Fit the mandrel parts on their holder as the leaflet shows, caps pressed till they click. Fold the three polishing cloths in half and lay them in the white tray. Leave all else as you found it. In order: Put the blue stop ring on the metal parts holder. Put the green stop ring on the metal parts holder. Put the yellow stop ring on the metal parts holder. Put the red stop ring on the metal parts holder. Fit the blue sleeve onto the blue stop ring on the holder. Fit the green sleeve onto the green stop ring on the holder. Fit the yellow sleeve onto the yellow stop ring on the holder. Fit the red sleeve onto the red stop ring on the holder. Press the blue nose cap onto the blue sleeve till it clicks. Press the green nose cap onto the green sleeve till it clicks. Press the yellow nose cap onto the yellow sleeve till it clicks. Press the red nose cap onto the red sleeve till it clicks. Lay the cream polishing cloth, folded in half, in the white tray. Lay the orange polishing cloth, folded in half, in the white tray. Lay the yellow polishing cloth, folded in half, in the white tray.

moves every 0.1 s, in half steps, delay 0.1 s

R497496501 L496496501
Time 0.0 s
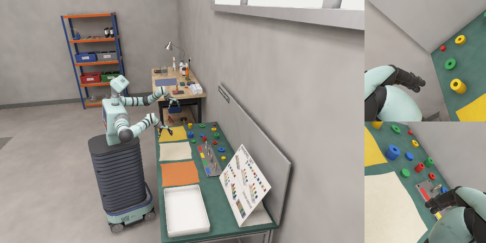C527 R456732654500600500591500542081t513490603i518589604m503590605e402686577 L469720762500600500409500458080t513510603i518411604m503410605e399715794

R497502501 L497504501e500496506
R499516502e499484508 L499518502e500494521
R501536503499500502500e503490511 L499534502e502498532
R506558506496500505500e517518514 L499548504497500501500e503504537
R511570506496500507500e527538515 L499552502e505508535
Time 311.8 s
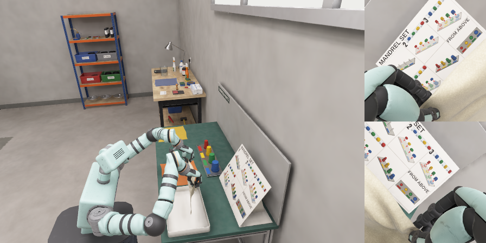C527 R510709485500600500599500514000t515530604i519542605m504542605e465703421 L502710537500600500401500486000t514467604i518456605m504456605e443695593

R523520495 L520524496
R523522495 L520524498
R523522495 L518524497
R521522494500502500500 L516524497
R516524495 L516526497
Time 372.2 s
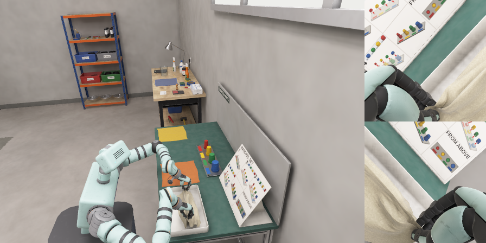C527 R497761482500600500599500513001t513533603i517547605m504547605e462733407 L496760535500600500401500487000t512469604i517457605m503455605e445724602

R500474500 L496468501
R501470503 L496460501
R501466503 L496456499
R501466503 L494454498
R502466501 L494454498
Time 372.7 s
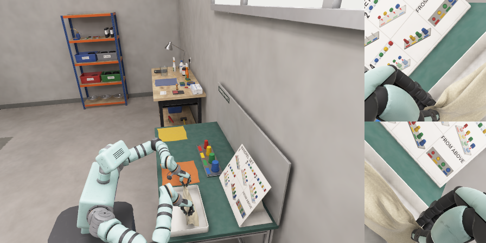C527 R498754482500600500599500513001t513533603i517547605m504547605e463729408 L495752535500600500401500487000t512469604i517457605m503455605e445718601

R502464501 L496456499
R501464503 L496456499
R501466503e505492510 L496454501
R502466501 L496454501502500501500
R499470502 L496460499
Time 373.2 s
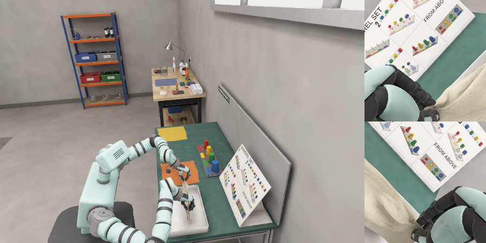C527 R499745483500600500599500513001t513533603i517547605m504547605e463723409 L495740535500600500401500487000t512469604i517457605m503455605e444710600

R500472500 L494466498
R500480500 L496472501
R499484502 L497480501
L498488499
L496494499
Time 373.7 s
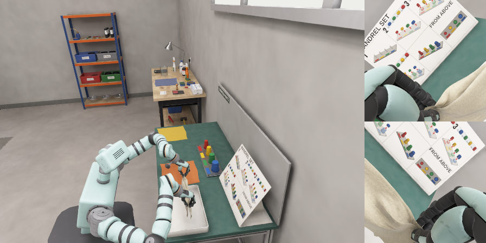C527 R500740483500600500599500513001t513533603i517547605m504547605e464720410 L494732534500600501401500487000t512469604i517457605m503455605e443705599

hold
hold
hold
hold
hold
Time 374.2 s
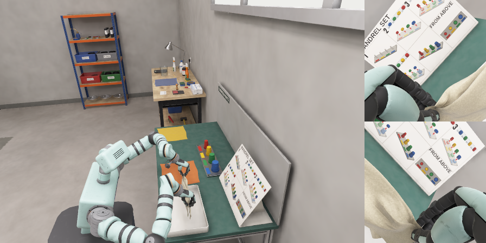C527 R500739483500600500599500513001t513533603i517547605m504547605e464720410 L494732534500600501401500487000t512469604i517457605m503455605e443704599

R497494501504500501500 L498492499
R497492501508500501500 L497486497
R496490501512500502500 L497480495
R495488503514500502500 L496476492
R494486504518500502500 L497472491e506496487
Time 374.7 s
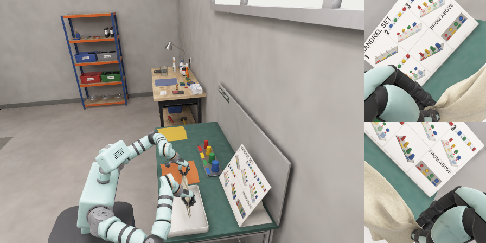C527 R499739483499600505599500513001t513533603i517547605m504547605e463721409 L494729534500600501401500487000t512469604i517457605m503455605e443703598

R494486504520500502500 L497468491
R494486504522500503500 L497468491
R494486504522500503500 L497468491
R494486506522500503500 L497468489
R496490507522500503500 L497468491
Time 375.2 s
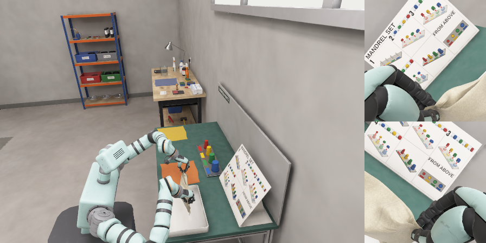C527 R499735485497597524599500513001t513533603i517547605m504547605e461724405 L494722531499600501401500487000t512469604i517457605m503455605e444699594

R495494509522500503500e497532495 L497468491498500499500
R495494509522500503500e497534497 L495466490
R494498511520500502500 L497466491
R494500513520500502500 L497466491
R494502513522500503500 L497468491
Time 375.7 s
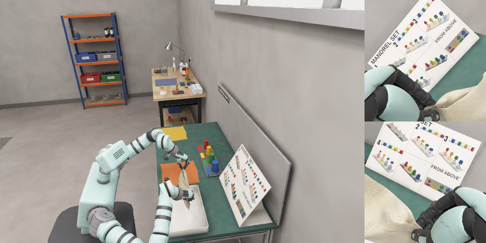C527 R498734488494590544599500513001t513533603i517547605m504547605e459731402 L494713528500600500401500487000t512469604i517457605m503455605e443693590

R496504513522500503500 L497468491
R497506516522500503500 L497468491
R496506518522500503500 L497468491
R494506517522500503500 L495468490
R495508515520500502500 L494468492
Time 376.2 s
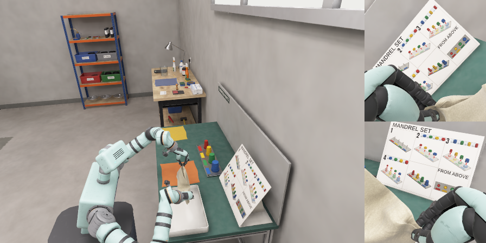C527 R497736492492579561599500513001t513533603i517547605m504547605e458740401 L494705525499600500401499487000t512469604i517457605m503455605e442688586

R495506515518500504500 L496470492
R496504513516500503500 L497474495
R496504511512500502500 L497482497
R496502507508500501500e497528510 L497486497
R497498503504500499500e499520508
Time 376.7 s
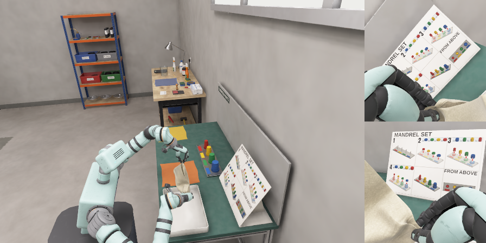C527 R497738496490568573599500513001t513533603i517547605m504547605e456749402 L493699523500600500401500487000t512469604i517457605m503455605e441684582

Re501508504
hold
hold
hold
hold
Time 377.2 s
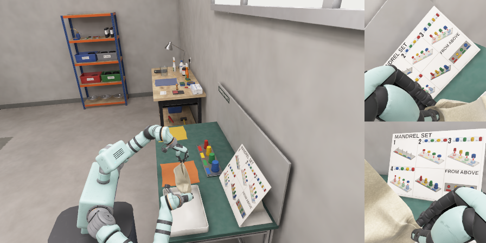C527 R497738496490566574599500513001t513533603i517547605m504547605e456751403 L493698522500600500401500487000t512469604i517457605m503455605e441684582

L497496503
hold
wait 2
Rt501512495i500491496m500497498
Rt500501499i500501499m499505500
Rt500484502i500516501m499516501
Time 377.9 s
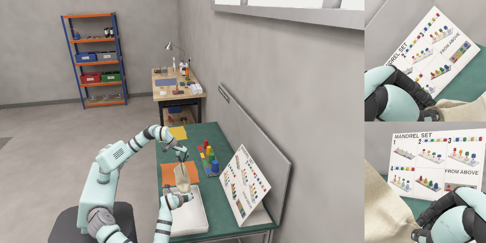C527 R497738496490566574599500513001t513533603i518547605m504547605e456751403 L493698523500600500401500487000t512469604i517457605m503455605e441684582

Rt499474502i500524501m500520501
Rt499474501i500523500m500517500
Rt500484499i500513499m500512499
hold
Rt500498500i500501500m500503500
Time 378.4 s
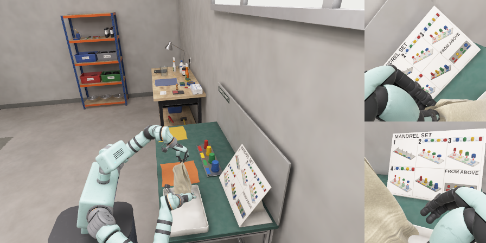C527 R497738496490566574599500513050t513508605i518571605m503570605e456751403 L493698523500600500401500487000t512469604i517457605m503455605e441684582

hold
hold
hold
hold
hold
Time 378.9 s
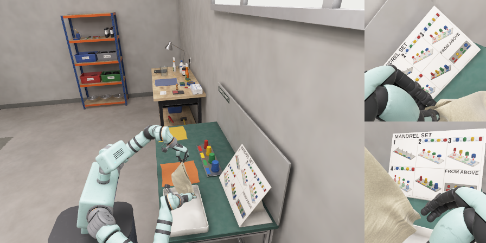C527 R497738496490566574599500513053t513507605i518572605m503571605e456751403 L493698523500600500401500487000t512469604i517457605m503455605e441684582

hold
hold
R497492497
R499488491
R501482485
